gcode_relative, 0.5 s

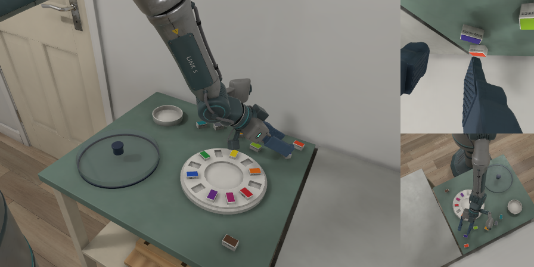R 513 -620 848, 33 -75 -57, 91 41 0, 43. Base. Camera -150 -476 1336, 79 9 -60, 14 -99 4

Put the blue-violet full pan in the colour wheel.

G91 G1 X19.9 Y-13.9 Z-15.4 A0.1 B0.3 C2.5 S42.7
